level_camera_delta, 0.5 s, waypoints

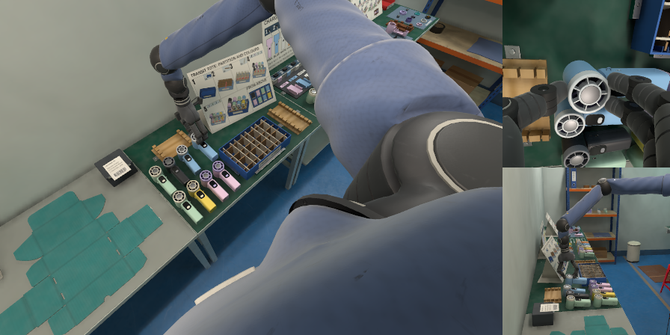R -245 807 705, 9 99 -8, 71 -13 -70, 42, tips 0 -32 176, 15 33 177, -15 33 178. Base. Camera 1719, 0 83 55, 100 0 0

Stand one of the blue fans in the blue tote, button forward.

R605409519528503534486t500522493i500482495m500482495 B500500500
